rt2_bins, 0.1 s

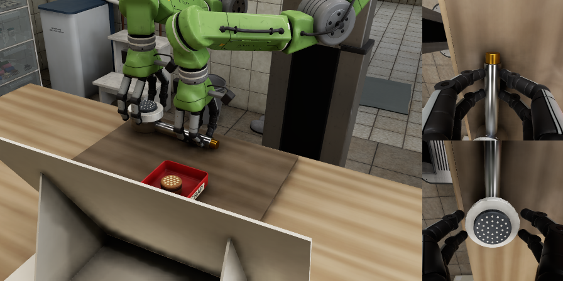R 434 -247 919, 0 0 -100, 100 4 0, 84, tips 19 -50 146, 18 50 146, -18 50 146, -18 -50 146. L 433 -101 893, -16 0 -99, 99 1 -16, 18, tips 19 16 147, 18 -18 147, -18 -18 147, -18 17 146. Base. Camera 1170 334 1383, -76 -41 -51, -50 87 4

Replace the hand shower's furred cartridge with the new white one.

0 128 128 129 128 129 172 86 128 128 128 128 127 128 128 128 128 128 128 128 128 128 128 128 128 128 248 128 128 128 128 128 128 128 128 128 128 128 128 128 128 128
